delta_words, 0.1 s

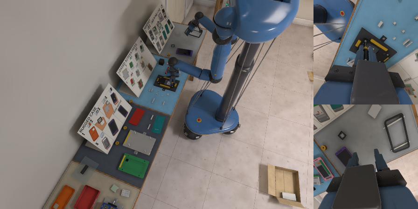R 243 1373 1611, -27 93 24, 65 -1 76, 50. L 71 1421 1095, 0 100 0, -100 0 -1, 16. Base. Camera 1518, -3 85 52, 100 4 0

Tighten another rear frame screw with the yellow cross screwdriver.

R right 0 L right 0 ccw 28 close 16 B500500500
